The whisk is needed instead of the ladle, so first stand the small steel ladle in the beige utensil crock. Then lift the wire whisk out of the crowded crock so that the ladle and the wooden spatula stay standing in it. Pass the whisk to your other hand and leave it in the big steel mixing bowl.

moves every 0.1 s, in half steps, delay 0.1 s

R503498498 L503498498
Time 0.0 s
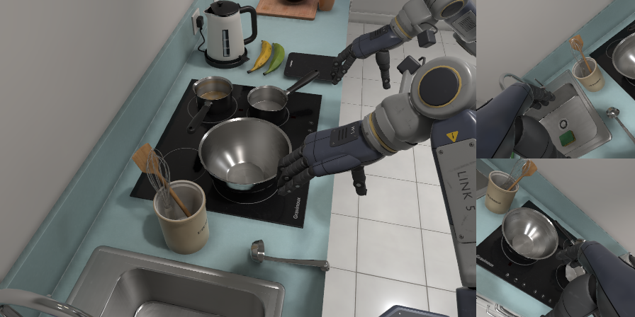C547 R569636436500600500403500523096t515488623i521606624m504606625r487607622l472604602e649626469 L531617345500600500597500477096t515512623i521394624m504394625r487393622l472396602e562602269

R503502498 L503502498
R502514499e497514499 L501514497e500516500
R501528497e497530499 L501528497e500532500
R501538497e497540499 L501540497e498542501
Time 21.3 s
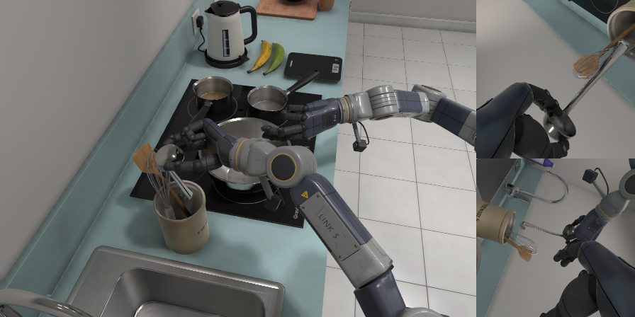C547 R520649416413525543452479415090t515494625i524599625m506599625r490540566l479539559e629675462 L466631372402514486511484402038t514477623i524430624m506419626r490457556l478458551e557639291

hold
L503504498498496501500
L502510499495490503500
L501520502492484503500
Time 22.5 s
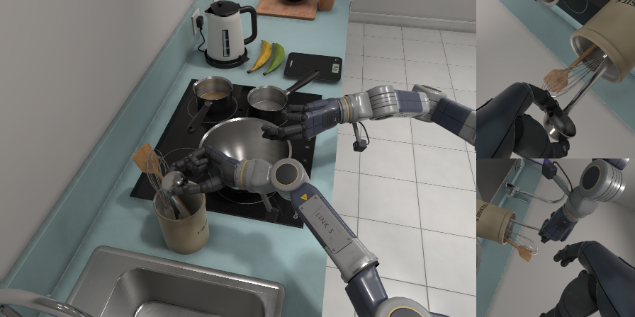C547 R520649416413524543452479415090t515494625i524599625m506599625r490540566l479539559e629675462 L465655375405508471527477406038t514478624i524430625m506420626r490457556l478458551e556648297

L503562508
L502556506
L502548503t500478494m500524491
L505538497504500502500e499522503
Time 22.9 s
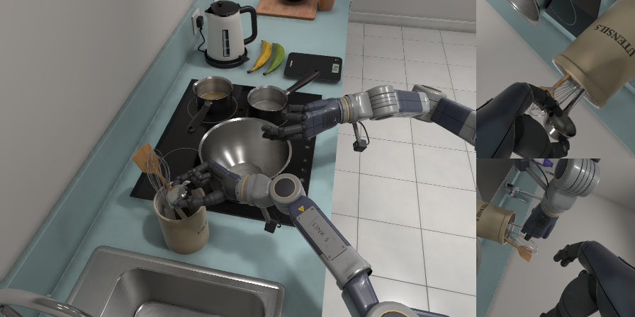C547 R520649416413525543452479415090t515494625i524599625m506599625r490540566l479539559e629675462 L465668377405508471527477406038t514478624i524430625m506420626r490457556l478458551e556656298

L510532489508500505500e499522491
L513522480511498507500
L517516475515498509500
L514510477514498508500
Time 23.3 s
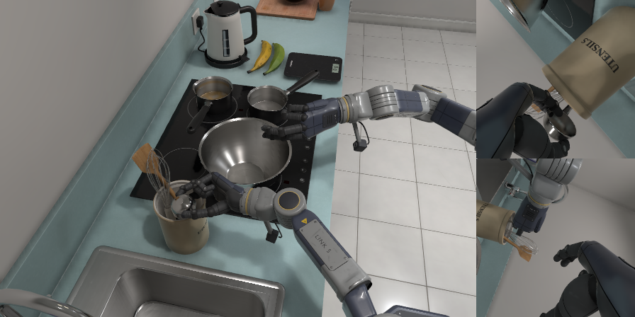C547 R520649416413525543452479415090t515494625i524599625m506599625r490540566l479539559e629675462 L467675375405506470528485405038t514478624i524430625m506420626r490457556l478458551e556662295

L511504484509500506500
hold
hold
hold
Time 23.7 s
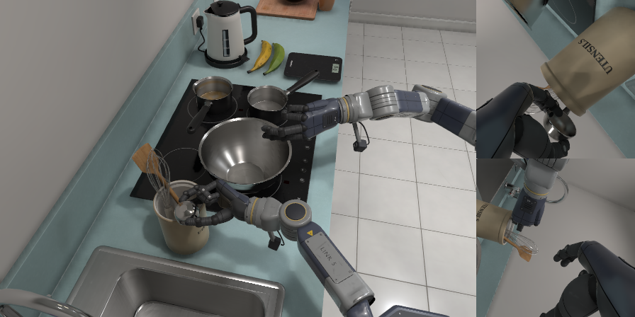C547 R520649416413524543452479415090t515494625i524599625m506599625r490540566l479539559e629675462 L469676372404504471529491405038t514478624i524430625m506420626r490457556l478458551e557666291

Rt500502500i500498500m500498500 L503496498t500489498m500512497
Rt500511502i500494501m500494500r500500498l500500499 Lt499500500i500499500m500501500
Rt500502500i500498500m500498500r499500500l500500501 L503496498t500502500i500498500m500499500
Rt500512501i500494501m500493500r500500499l500500499 L504496500t500503500i500497500m500498500
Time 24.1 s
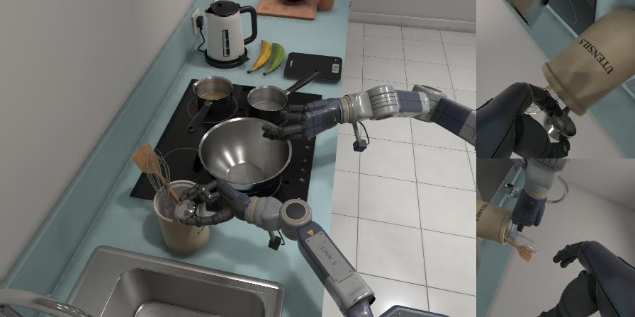C547 R520649416413524543452479415081t515500626i523595626m506595625r490540565l479539559e629675462 L469676372405504471529491405040t514479624i524430625m505418626r490457556l478458551e557666291

Rt500497498i500502499m500502500r500500501l500500501 L504496500t500503500i500496500m500497500
Rt500496499 L504496500t500509500i500489500m500493499r500501502l500501501
L503496498t500517500i500478500m501485499r500500504l501502505
Ri500501500 L506492498t501520500i499472499m501483499r500501504l500501503
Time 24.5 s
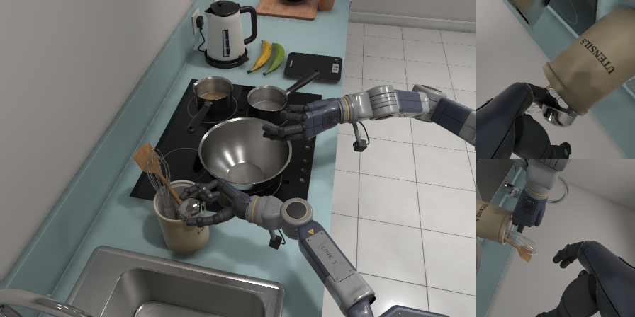C547 R520649416413524543452479415083t515499625i523596625m506596625r490540566l479539560e629675462 L469675372405504471529491405053t514485624i524422625m506412626r490457557l478459552e557666291

L514482500i499475497m501486499r500503504l501502503
L523470502502500499500i498482497m501493499r500503504l501502503
L532458506m501499500r500501505
L539454502504504500500m501504501l500500502
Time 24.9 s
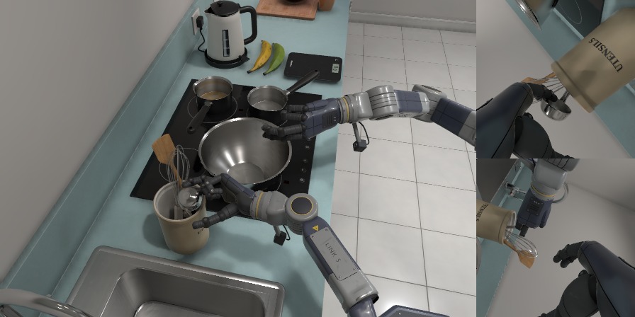C547 R520649416413525543452479415085t515497625i523597625m506597625r490540566l479539560e629675462 L473671373405505470529491405094t515503624i525397624m505390624r490460563l479461557e556664291

L541460493511510495500i498495498m502507501r500500502l500500501
L540470482516514492500i498500499m502508501r500500501l500500501
L538480471520520490500i500507502m500506501l500500501e509502435
L538488467523522488500i501509503m499506501e514506425
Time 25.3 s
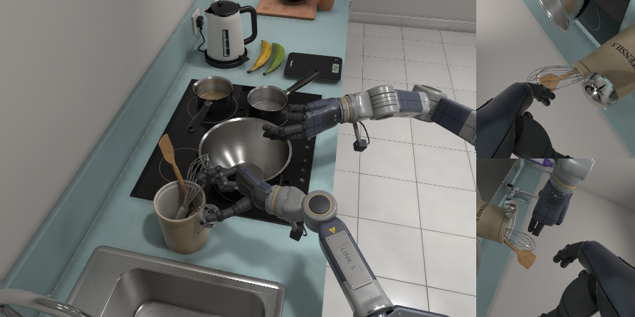C547 R520649416413524543452479415085t515497625i523597625m506597625r490540566l479539560e629675462 L481663372403511480520498402092t515503624i522393623m507397625r490460566l479462558e557662284

L539488464523524488500i501508502m499505500l500499501
R499498498 L539490464523524488500i501505501
R489500493 L537488465526524488500
R476506484 L537490465526524488500
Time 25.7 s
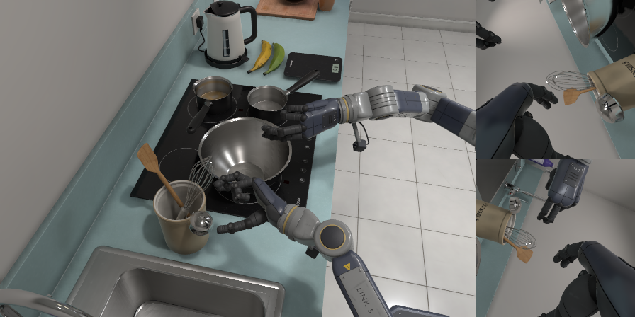C547 R519649416413524543452479415085t515497625i523597625m506597625r490540566l479539560e629675462 L490661365402522501503515401085t515503624i524403625m506403625r490460566l478461559e561664267

R451514472 L537490465523524488500
R429518462 L537490465523524488500
R416520454 L536490463523524488500
R412522451 L536490463523526488500
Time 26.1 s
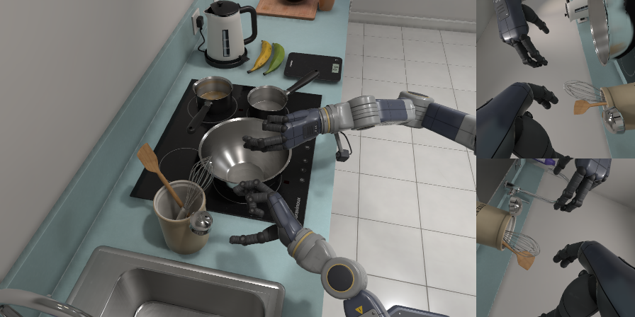C547 R506653410413525543452479415085t515497625i523597625m506597625r490540566l479539560e619676456 L498660358407528523487534407085t515503624i524403625m506403625r490460566l479461560e568665252

R411522452499498503500 L538490467524526489500
R412522454 L536490468524524489500
R412522454 L536492468523524488500
R412522454 L536492468523524488500
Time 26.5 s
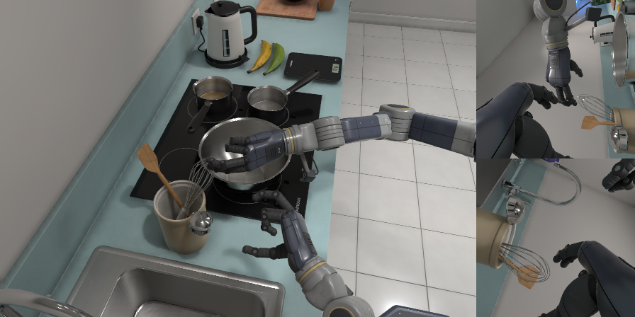C547 R486658399413525542453478415085t515497625i523597625m506597625r490540566l479539560e604676444 L506658352416529545474552418085t515503624i524403625m506403625r490460566l479461560e577658240

R416520456 L536492468525524487500
R423518461 L536492468523526488500
R444512471 L537490469523526488500
R466506484 L538490471523524488500
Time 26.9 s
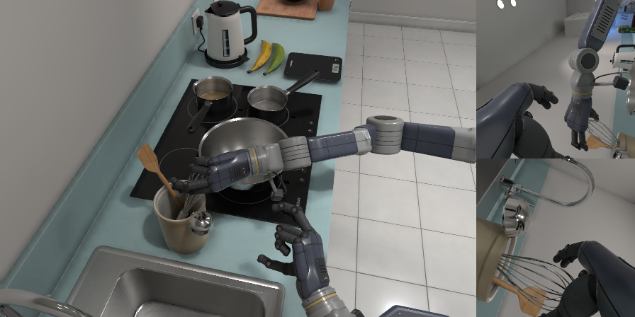C547 R468663390413525542453478415085t515497625i523597625m506597625r490540566l479539560e591673429 L514656345429527565466568435085t515503624i524403625m506403625r490460566l479461560e585650233

R487502494 L538492471524524489500
L537492469524526489500
L536492470523526488500
L536494470523524488500
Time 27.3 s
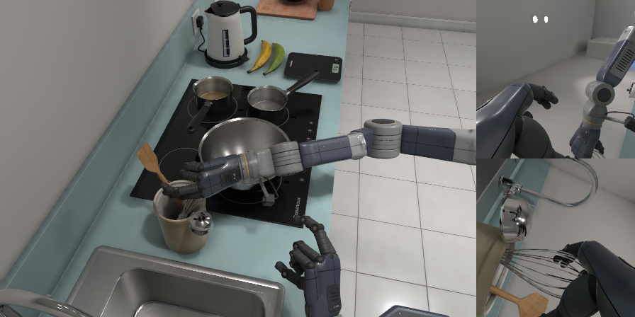C547 R464664388412524542453478415085t515497625i523597625m506597625r490540566l479539560e589672424 L522654338445519581462581456085t515503624i524403625m506403625r490460566l479461560e589651230

L536494470523524488500
L535492473524524489500
L533494474522524491500e500518500
L531496478520522490500
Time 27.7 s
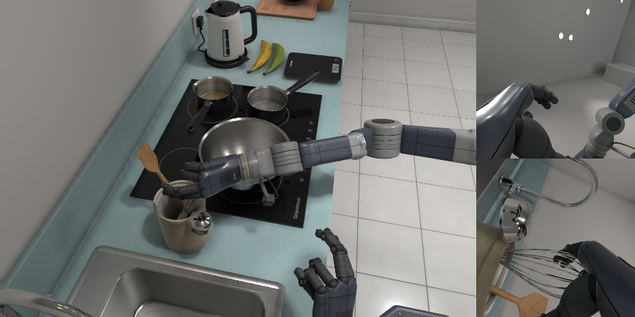C547 R464664388412524542453478414085t515497625i523597625m506597625r490540566l479539560e589672424 L530652332462507592464591478085t515503624i524403625m506403625r490460566l479461560e592655228

L524494485515516493500
L515496490508510495500
L510498496
hold
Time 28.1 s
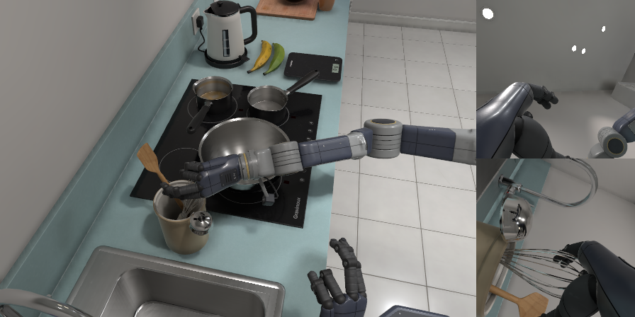C547 R464664388412524542453478414085t515497625i523597625m506597625r490540566l479539560e589672424 L535652328473500596467594491085t515503624i524403625m506403625r490460566l479461560e592658228

L504498502501500502500
hold
L501498502500500500500
hold
L504498502
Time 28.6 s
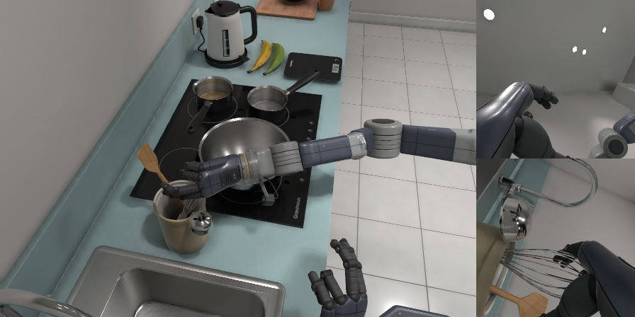C547 R464664388412524542453478414085t515497625i523597625m506597625r490540566l479539560e589672424 L535652328473499596467594491085t515503624i524403625m506403625r490460566l479461560e592659228

hold
R504498502
R505498504
hold
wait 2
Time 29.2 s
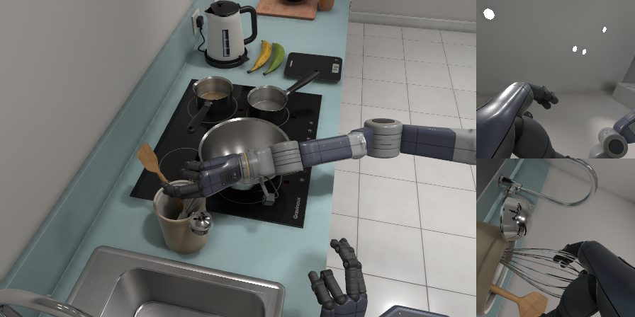C547 R465664388412524542453478414085t515497625i523597625m506597625r490540566l479539560e589672425 L535652328473499596467594491085t515503624i524403625m506403625r490460566l479461560e593659228

R508496497
R514494496502502503500
R525492491503502508500
R532490487504502510500
R534490486506504513500
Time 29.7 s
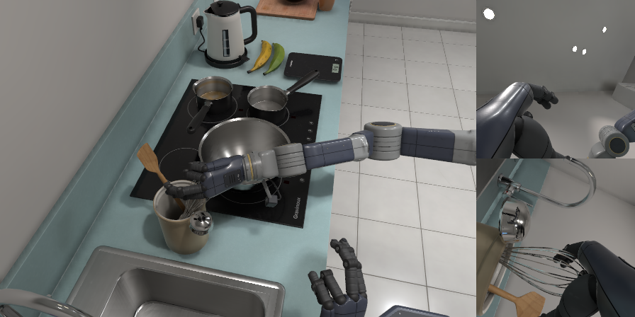C547 R467663387412521543453478415085t515497625i523597625m506597625r490540566l479539560e590675425 L535652328473499596467594491085t515503624i524403625m506403625r490460566l479461560e593659228

R532496487508506516500
R525510487510506520500
R516522488511508524500
R511528491512508526500
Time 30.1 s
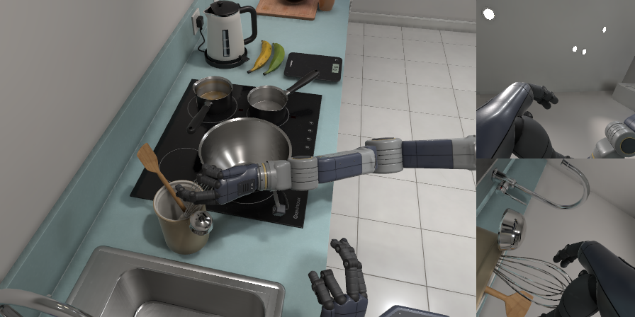C547 R473662384412508547453477415085t515497625i523597625m506597625r490540566l479539560e593687421 L535651328473499596467594491085t515503624i524403625m506403625r490460566l479461560e592659228

R509530492513508525500
R507524496510506520500
R505522497509504514500
R504512500
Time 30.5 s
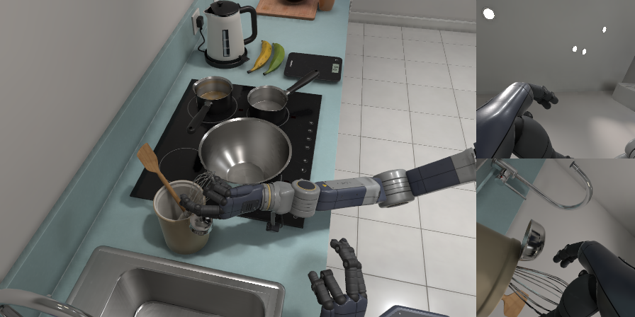C547 R475668382415490551452475416085t515497625i523597625m506597625r490540566l479539560e599703405 L535652328473499596467594491085t515503624i524403625m506403625r490460566l479461560e592659228

hold
hold
hold
hold
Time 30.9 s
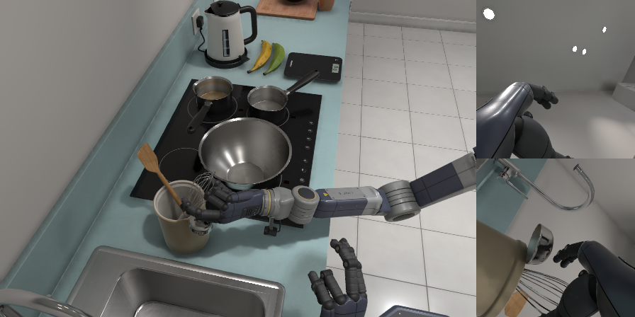C547 R475669382415486552452476415085t515497625i523597625m506597625r490540566l479539560e601706400 L535652328473499596467594491085t515503624i524403625m506403625r490460566l479461560e592659228

R504494502
R504492502
hold
hold
R506498506499500503500t500501500i500498500m500498500
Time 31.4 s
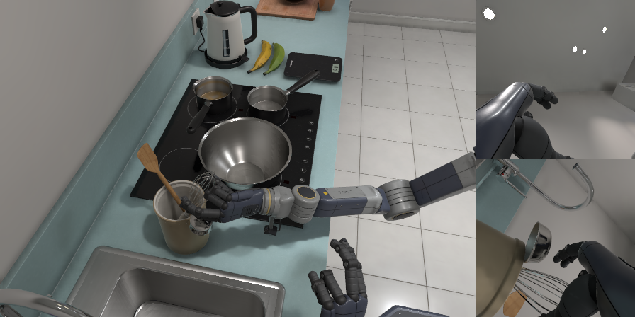C547 R475669382416486552452476415085t515497625i523597625m506597625r490540566l479539560e601705400 L535652328473499596467594491085t515503624i524403625m506403625r490460566l479461560e592659228

R505500508498500504500t500504500i500495500m500495500
R507500512496500505500t500504500i500495500m500495500e509512473
R509502514496500505500t500504500i500495500m500495500
R509506514496500505500t500504500i500495500m500495500
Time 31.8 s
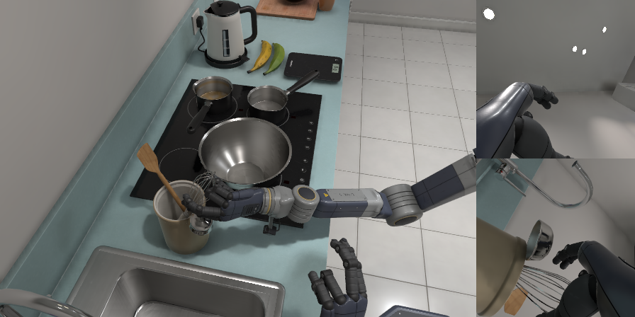C547 R475669383416485552453473416077t515500625i523592625m506593625r490540566l479539560e602707396 L535652328473499596467594491085t515503624i524403625m506403625r490460566l479461560e592659228

R508502509t500504500i500494500m500495500
R506498506t500504500i500495500m500495500
Rt500504500i500495500m500495500
Rt500504500i500495500m500495500
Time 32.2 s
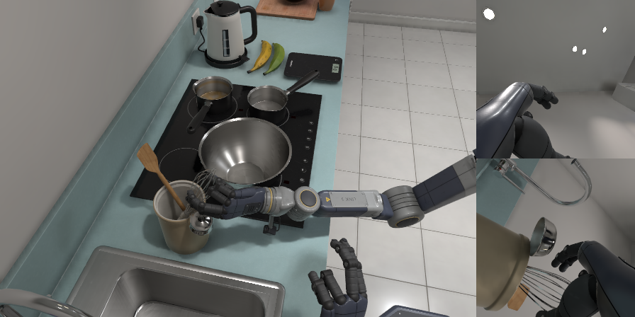C547 R476670385416484552454471416067t515505625i523586625m506587625r490540566l479539560e603708397 L535651328473499596467594491085t515503624i524403625m506403625r490460566l479461560e592659228

Rt500504500i500495500m500495500
Rt500504500i500495500m500495500
Rt500504500i500495500m500495500
Rt500504500i500495500m500495500
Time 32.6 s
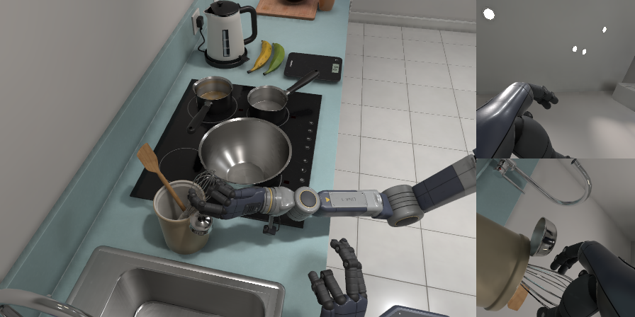C547 R476670385416484552454471416056t515509625i523580625m506580625r490540566l479539560e603708398 L535652328473499596467594491085t515503624i524403625m506403625r490460566l479461560e592659228

Rt500504500i500495500m500495500
Rt500504500i500495500m500495500
Rt500499500i500501500m500495500
Rt500510499i500496499m500496499r500500499l500500499
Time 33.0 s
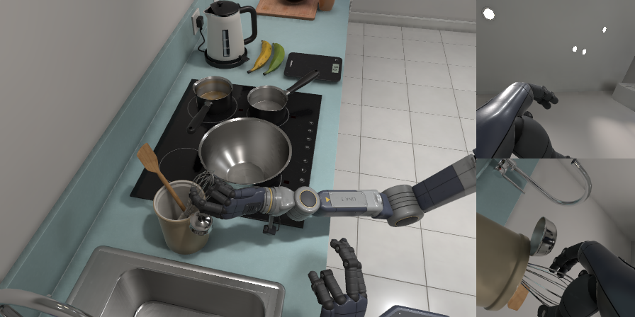C547 R476670385416484552454471416048t515511625i523574625m506575625r490540566l479539560e603708398 L535652328473499596467594491085t515503624i524403625m506403625r490460566l479461560e592659228

Rt501522496i499491498m500493497r500500497l501500497
Rt502531494i499487498m500489496
Ri499487497m500488496r500500497l501501497
Rt502530494i499484497m500485496r500500497l501500498
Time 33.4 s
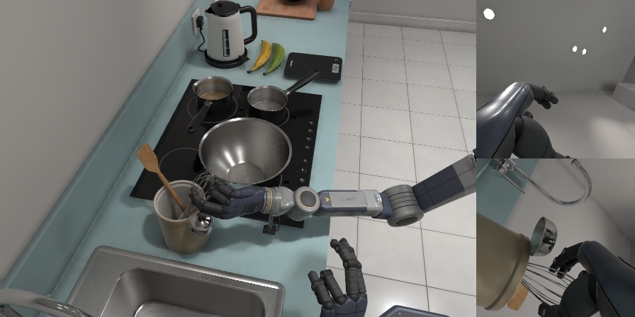C547 R476670385416484552454471416045t515514624i524574625m506574625r490540563l479539557e603708398 L535652328473499596467594491085t515503624i524403625m506403625r490460566l479461560e592659228

Rl500500498
Rr500500497l500500498 Lt500494500i500504500m500505500
R507494503e501500487 Lt500486500i500512500m500512500
R509488504t502530493r500501497l500501498 Lt500486500i500512500m500512500
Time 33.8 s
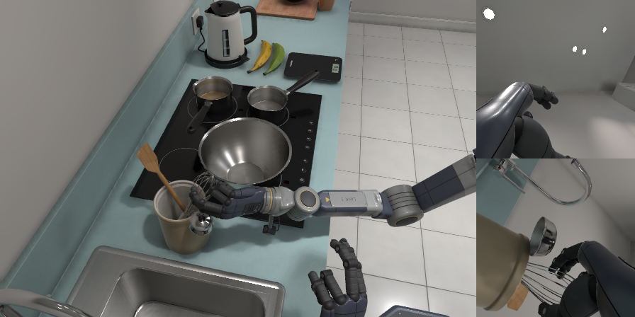C547 R476670385416484552454471416043t516514625i524573625m506573625r490540560l479540555e603708398 L535652328473499596467594491083t515502624i524404625m506404625r490460566l479461560e592659228

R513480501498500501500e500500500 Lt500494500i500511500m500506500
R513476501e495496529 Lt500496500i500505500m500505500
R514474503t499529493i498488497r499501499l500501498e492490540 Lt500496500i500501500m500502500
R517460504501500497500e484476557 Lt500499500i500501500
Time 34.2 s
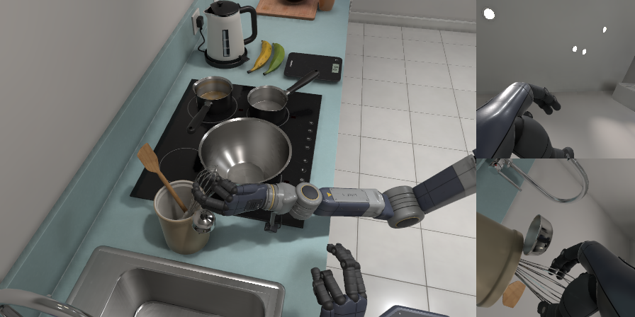C547 R477667385417483553453470417040t517516624i524570625m506572625r490541557l479541553e603708398 L535652328473499596467594491058t515490624i524418626m506416625r490460566l479461560e592659228

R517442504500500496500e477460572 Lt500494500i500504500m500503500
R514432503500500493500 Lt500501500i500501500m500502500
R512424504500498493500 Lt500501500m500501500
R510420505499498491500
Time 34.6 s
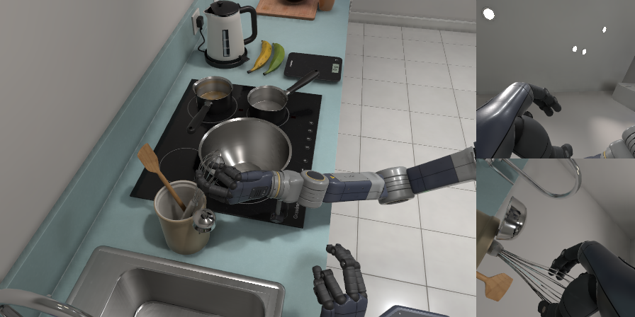C547 R480655386417485553452472417039t517517624i523570625m506571625r490543556l478541551e599701412 L535652328473499596467594491051t515485624i524420626m506419625r490460566l479461560e593659228

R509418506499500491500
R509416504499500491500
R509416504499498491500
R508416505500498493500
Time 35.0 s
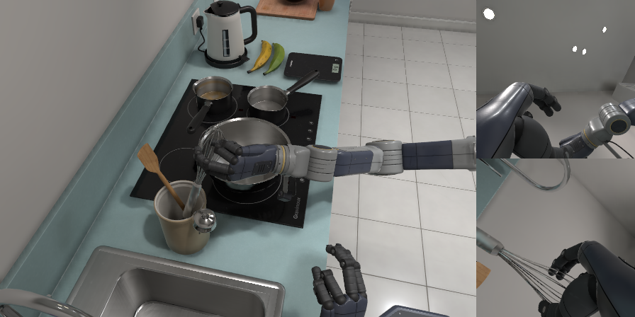C547 R481638387416490553451476416038t517517624i523569625m506571625r490542556l478541551e592685422 L535652328473499596467594491054t515487624i524419625m506419625r490460566l479461560e593659228

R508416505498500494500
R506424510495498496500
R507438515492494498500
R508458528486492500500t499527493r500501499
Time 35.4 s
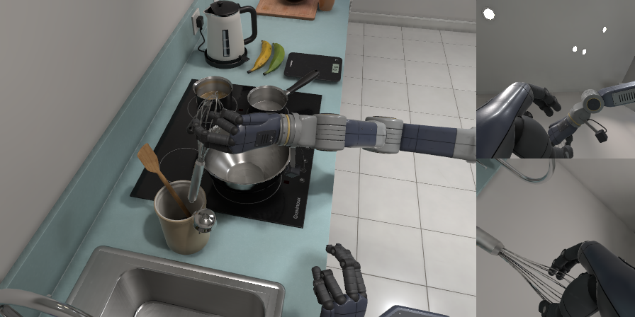C547 R482620387415495552451477416038t516517624i523569625m506571625r490542556l478541551e588668426 L535652328473499596467594491054t515487624i524419625m506419625r490460566l479461560e592659228

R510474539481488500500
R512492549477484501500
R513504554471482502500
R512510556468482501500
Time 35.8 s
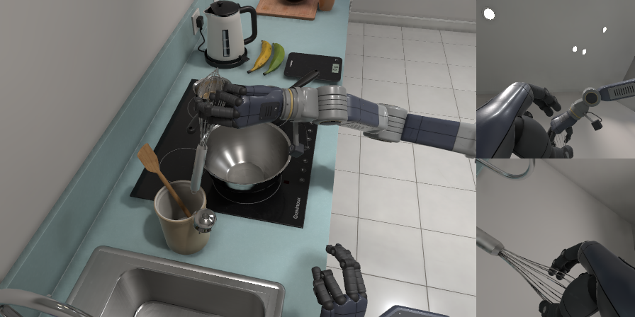C547 R483615395410502544458466416038t516517624i523569625m506571625r490543556l478541551e591665432 L535652328473499596467594491054t515487624i524419625m506419625r490460566l479461560e592659228

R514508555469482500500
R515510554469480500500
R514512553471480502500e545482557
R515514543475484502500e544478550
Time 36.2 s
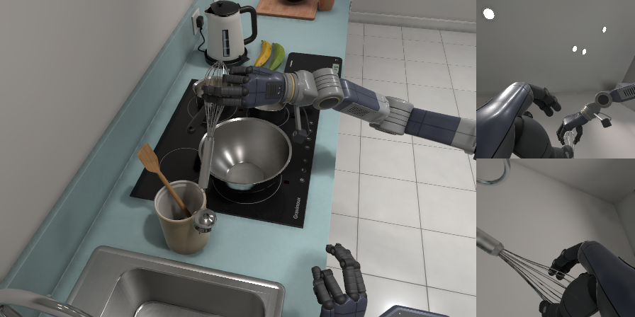C547 R485618406405510529470447421038t516517624i523569625m506571625r490543556l478541551e599668443 L535652328473499596467594491054t515487624i524419625m506419625r490460566l479461560e593659228

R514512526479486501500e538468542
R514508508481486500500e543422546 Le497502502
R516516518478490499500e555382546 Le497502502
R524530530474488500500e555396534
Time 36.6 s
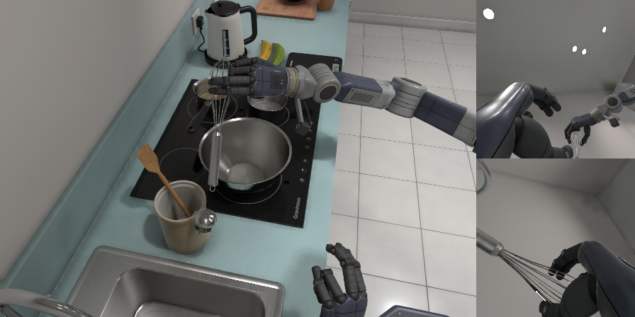C547 R487620412402513516479434428038t516517624i523569625m506571625r490543556l478541551e609658453 L535651328473499596467594491054t515487624i524419625m506419625r490460566l479461560e593659228

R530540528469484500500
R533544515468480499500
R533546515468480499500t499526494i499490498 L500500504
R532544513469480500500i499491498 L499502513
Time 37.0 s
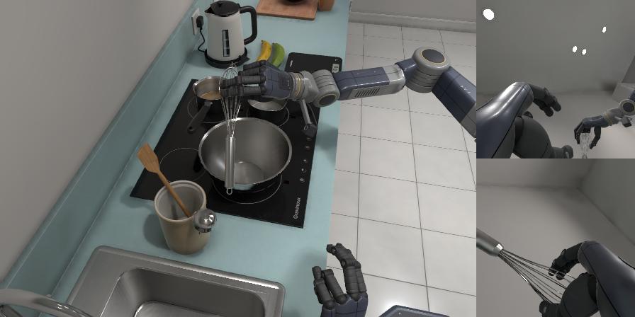C547 R493629417401515502486420442038t515517624i523569625m506571625r490543556l478541551e619646460 L535651328473499596467594491054t515487624i524419625m506419625r490460566l479461560e593659228

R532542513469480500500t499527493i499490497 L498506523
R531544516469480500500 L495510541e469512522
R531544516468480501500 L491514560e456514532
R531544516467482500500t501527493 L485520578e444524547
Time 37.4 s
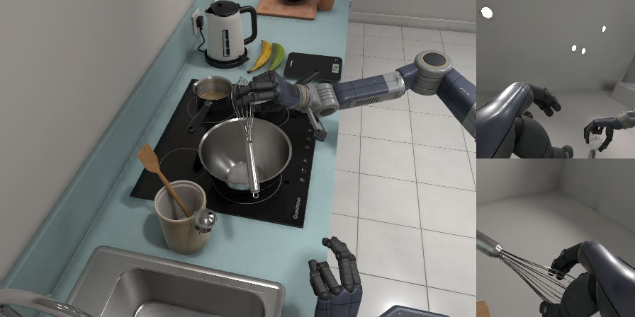C547 R500639420402513484494408460038t514517624i524569625m506571625r490543556l478541551e624651463 L534653334473499596467594491054t515488624i524419625m506419625r490460566l479461560e589661230

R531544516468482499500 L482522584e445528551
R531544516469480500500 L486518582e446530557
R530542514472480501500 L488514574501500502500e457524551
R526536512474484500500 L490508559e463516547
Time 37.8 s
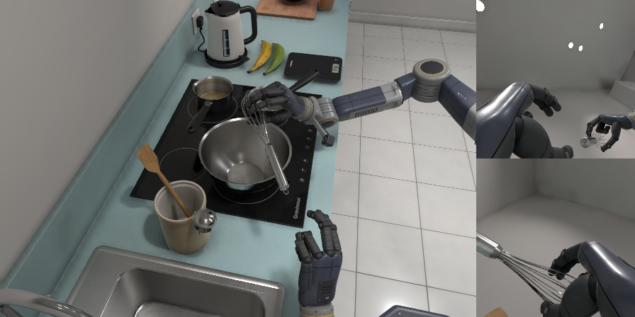C547 R506649423406507467498401483038t513517624i524569625m507571625r490543555l478541551e627658464 L530658352473499596467594491054t515488624i524419625m506419625r490460566l479461560e577666241

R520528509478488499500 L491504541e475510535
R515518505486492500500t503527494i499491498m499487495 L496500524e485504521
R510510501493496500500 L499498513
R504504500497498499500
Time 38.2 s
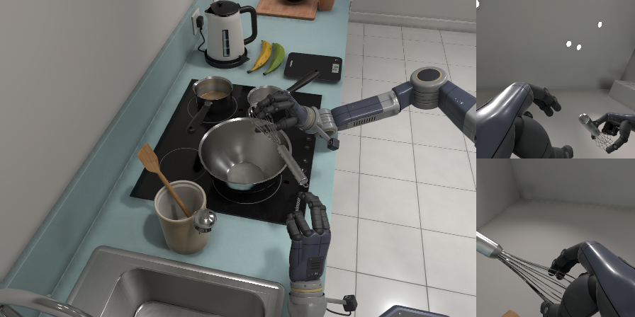C547 R511655425410501457499400499038t514517624i524569625m507571625r490543555l478541551e628664464 L527659362473499596467594492054t515488624i524419625m506419625r490460566l479461560e571668249

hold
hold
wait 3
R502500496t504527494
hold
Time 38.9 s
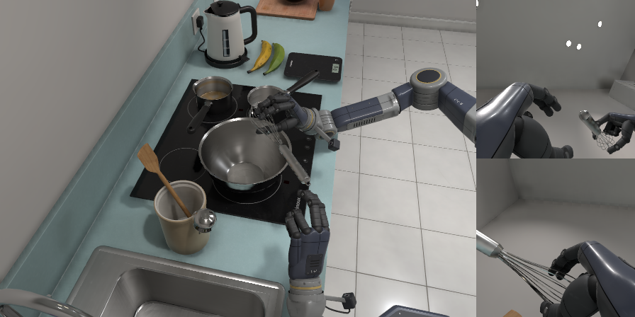C547 R511656425410501457499400500038t514517624i524569625m506571625r490543555l478541551e628664464 L527659363473499596467594492054t515488624i524419625m506419625r490460566l479461560e571668249

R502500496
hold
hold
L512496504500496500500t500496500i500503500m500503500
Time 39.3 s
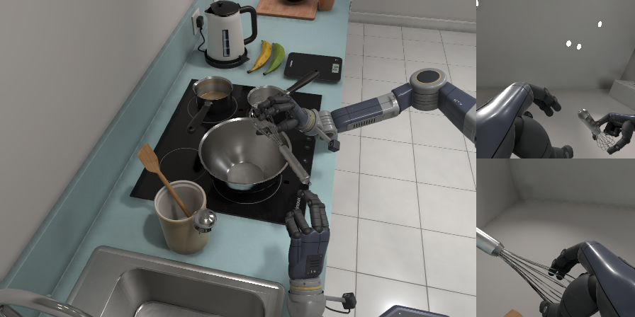C547 R511656424410501457499400500038t515517624i524569625m506571625r490543555l478541551e628665464 L527659363473499596467594492054t515488624i524419625m506419625r490460566l479461560e571668249

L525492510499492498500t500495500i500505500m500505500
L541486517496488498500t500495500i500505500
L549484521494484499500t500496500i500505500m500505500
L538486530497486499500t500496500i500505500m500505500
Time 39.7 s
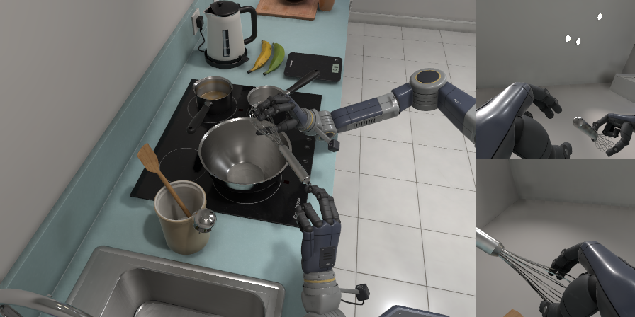C547 R511656424410501456499400500038t515517624i524569625m506571625r490543555l478541551e628665464 L533657366466501594468594487044t515483624i524424626m506423625r490460566l479461560e573671247

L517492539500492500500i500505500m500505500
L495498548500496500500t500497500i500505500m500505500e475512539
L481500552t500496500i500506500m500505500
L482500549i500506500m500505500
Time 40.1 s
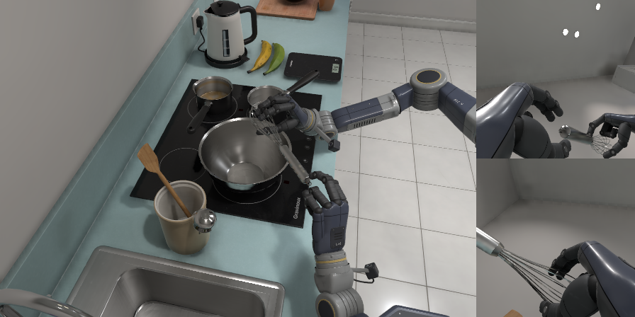C547 R511656424410501457499400500038t515517624i524569625m506571625r490543555l478541551e628664464 L534656375461502592470594485034t515479624i524430626m506430625r490460566l479461560e572676251

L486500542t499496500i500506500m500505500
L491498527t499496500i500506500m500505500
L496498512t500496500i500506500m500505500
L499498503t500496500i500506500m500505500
